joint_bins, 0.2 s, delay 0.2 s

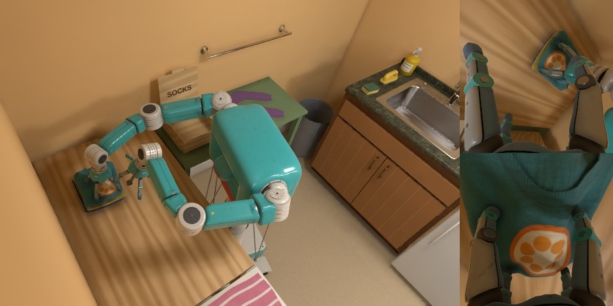R joints 79 28 -67 48 -98 86 66, 612 -185 65, 1 1 -100, -85 53 0, 126, tips 0 -76 121, 74 0 123, 0 74 123, -73 0 123. L joints 92 16 -61 81 -108 85 86, 495 -86 212, 31 -23 -92, 95 11 29, 126, tips 0 73 123, 94 0 110, 0 -73 123, -96 0 108. Torso joints 398. Base. Camera 586 755 1374, -35 -56 -76, -92 38 14

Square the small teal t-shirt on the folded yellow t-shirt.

128 127 128 125 128 128 127 255 128 129 128 127 128 128 128 128 128 128 128 128 128 128 128 128 128 128 128 255 128 128 128 128 128 128 128 128 128 128 128 128 128 128 128 128
